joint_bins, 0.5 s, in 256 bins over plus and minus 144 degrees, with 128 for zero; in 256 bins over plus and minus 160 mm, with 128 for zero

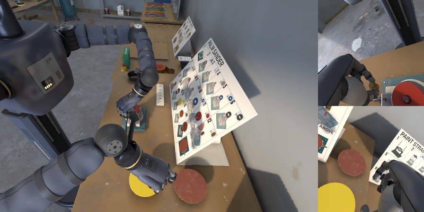R joints 72 51 -63 103 54 -79 48, 602 -238 152, 0 0 -100, 100 0 0, 38, tips 15 11 114, 15 84 115, 6 43 74, -10 40 66, -21 39 59. L joints 92 28 -100 97 128 -74 -85, 408 35 97, -1 -1 -100, 81 58 -1, 3, tips 15 -34 124, 16 -60 125, 6 -44 65, -10 -41 58, -22 -41 52. Torso joints 686. Base. Camera 624 -430 656, -10 70 -70, 98 20 6

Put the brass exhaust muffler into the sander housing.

129 128 128 128 129 127 128 101 128 128 128 128 128 128 128 128 128 128 128 128 128 128 128 128 127 127 124 129 125 122 0 128 128 128 128 128 128 128 127 128 127 127 127 128 127 127 122 128 128 128
